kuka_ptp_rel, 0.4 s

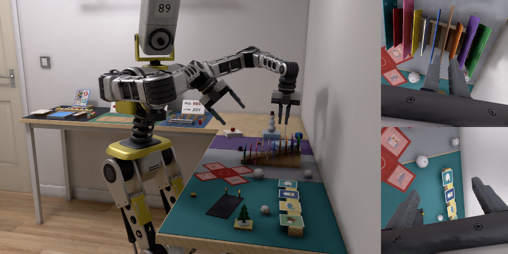R joints 94 15 -81 128 -123 87 -11, 364 67 249, 57 37 -73, 61 40 68, 82. L joints 121 57 -123 96 108 -84 -31, 446 321 189, -4 -2 -100, 90 44 -5, 14. Torso joints 399. Base. Camera 1053 -1014 512, -62 75 -24, 77 63 0

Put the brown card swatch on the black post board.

R: PTP_REL {A1 -2.59, A2 -0.23, A3 -3.59, A4 0.62, A5 -4.79, A6 -0.93, A7 1.70}
L: PTP_REL {A1 -1.45, A2 0.26, A3 -0.23, A4 0.48, A5 -0.97, A6 1.50, A7 0.26}
